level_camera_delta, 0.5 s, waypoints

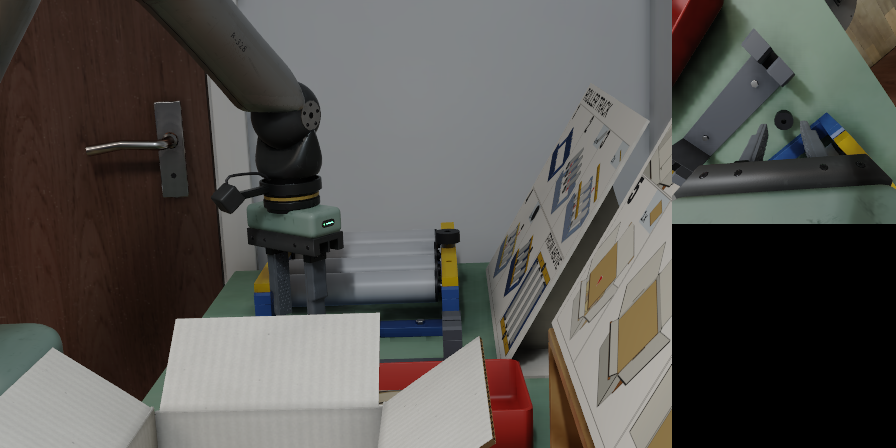R -63 346 1149, 0 100 0, -71 0 70, 46. Camera 400, -1 21 98, 100 6 0

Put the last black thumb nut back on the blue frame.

R500539500500500500500
